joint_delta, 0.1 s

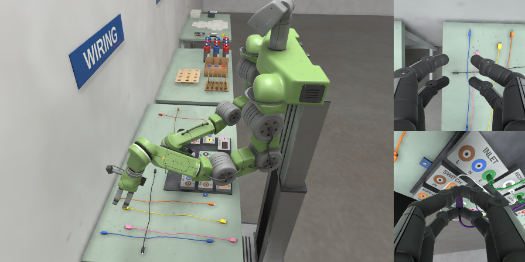R joints -36 -17 86 17 55 -147 140, 345 -24 938, -32 -31 -90, 70 -71 0, 0, tips 18 -4 145, 18 5 147, -18 7 147, -18 -8 147. L joints 20 -12 79 58 53 -127 118, 567 336 1122, 41 0 -91, 0 -100 0, 29, tips 18 23 147, 18 -23 147, -18 -23 147, -18 23 147. Torso joints 821. Base. Camera 239 991 1925, 7 -80 -59, -100 -8 0

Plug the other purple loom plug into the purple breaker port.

Rt500536470i500449449m500449450r500551450 Lt500500500i500500500m500500500r500500500 B492498500
